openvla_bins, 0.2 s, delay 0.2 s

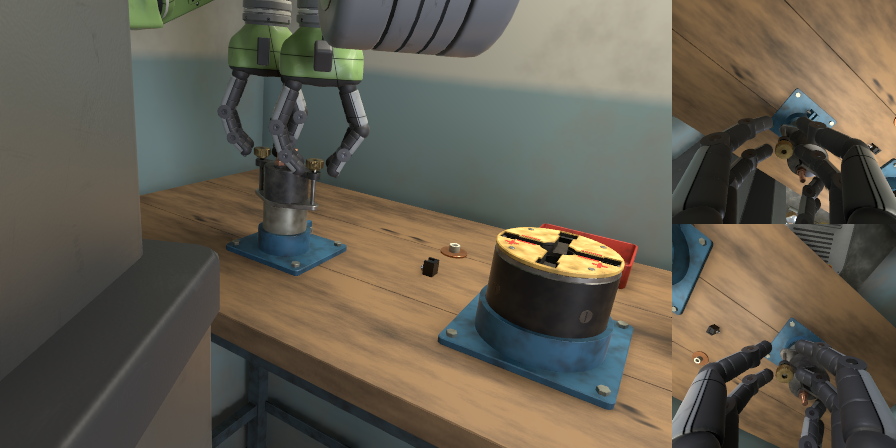R -24 -75 609, -7 94 34, -100 -4 -9, 25, tips 18 -21 146, 18 20 147, -18 21 146, -18 -21 146. L -98 -108 686, -8 94 33, 99 5 9, 25, tips 18 21 146, 18 -21 146, -18 -21 146, -18 21 146. Camera 274, 7 -94 -34

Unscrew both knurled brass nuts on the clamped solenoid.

128 128 128 128 125 127 33 128 130 128 128 125 128 128 125 128 128 132 128 128 128 128 129 125 126 32 128 124 128 128 132 128 128 131 128 128 124 128
